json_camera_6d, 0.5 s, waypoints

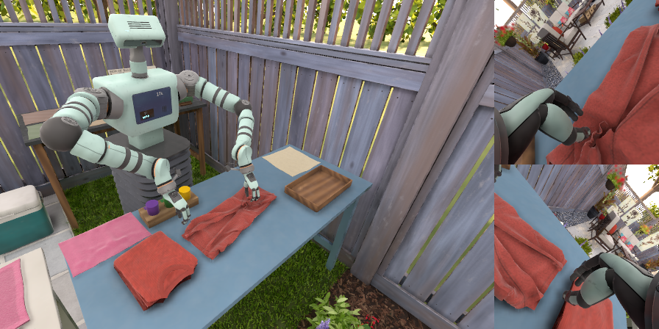R -238 197 896, -4 85 53, 74 38 -55, 19, tips 13 24 105, 18 55 105, 3 55 105. L 13 146 1090, -10 82 56, -64 -48 60, 22, tips 13 -22 104, 18 -56 105, 3 -57 105. Base. Camera 775, 4 -85 -53
{"right": {"position": [-0.238, 0.197, 0.896], "rotation": [0.669, -0.372, 0.643, 0.742, 0.381, -0.551], "gripper": 0.019, "thumb": [0.013, 0.024, 0.105], "index": [0.018, 0.055, 0.105], "middle": [0.003, 0.055, 0.105]}, "left": {"position": [0.013, 0.146, 1.090], "rotation": [-0.761, 0.302, -0.575, -0.642, -0.482, 0.597], "gripper": 0.022, "thumb": [0.013, -0.022, 0.104], "index": [0.018, -0.056, 0.105], "middle": [0.003, -0.057, 0.105]}, "base": [0.000, 0.000, 0.000]}

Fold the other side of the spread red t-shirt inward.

{"right": {"position": [-0.238, 0.197, 0.896], "rotation": [0.669, -0.372, 0.644, 0.742, 0.381, -0.551], "gripper": 0.019, "thumb": [0.013, 0.024, 0.105], "index": [0.018, 0.055, 0.105], "middle": [0.003, 0.055, 0.105]}, "left": {"position": [-0.007, 0.117, 0.987], "rotation": [-0.972, 0.082, -0.220, -0.230, -0.524, 0.820], "gripper": 0.022, "thumb": [0.013, -0.022, 0.104], "index": [0.018, -0.057, 0.105], "middle": [0.003, -0.057, 0.105]}, "base": [0.000, 0.000, 0.000]}
